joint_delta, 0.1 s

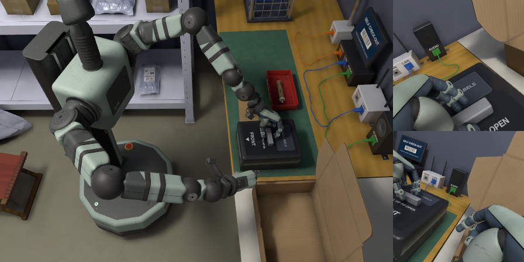R joints 111 36 49 77 2 -22 -38, 642 -103 920, -4 58 -81, 90 38 22, 36, tips 13 6 105, 13 72 105, 5 37 62, -8 34 55. L joints 124 8 30 80 25 0 22, 678 96 894, 18 -40 -90, -91 -42 0, 28, tips 12 -17 104, 20 -58 105, 4 -58 105, -8 -36 49. Torso joints 631. Base. Camera 696 -671 1995, -21 52 -83, 93 36 -2

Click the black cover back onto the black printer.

R500500500500500500500499t499500500i500499500m500500500r500500500 L509501501502503493500520t500510500i499488500m501488500r500501504
